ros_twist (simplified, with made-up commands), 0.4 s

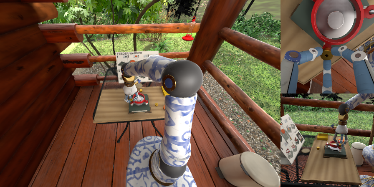R 462 123 848, 0 0 -100, -98 -18 0, 21, tips 0 -19 146, 16 9 146, -15 9 146. Camera 19 137 1378, 67 -12 -73, -18 -98 0

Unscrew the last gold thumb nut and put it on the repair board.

twist: {linear: {x: 0.004, y: 0.017, z: 0.064}, angular: {x: 0.00, y: -0.02, z: -0.65}}
gripper: {position: 0.006}
thumb: {thumb_x: 0.000, thumb_y: 0.000, thumb_z: 0.000}
index: {index_x: 0.000, index_y: 0.000, index_z: 0.000}
middle: {middle_x: 0.000, middle_y: 0.000, middle_z: 0.000}
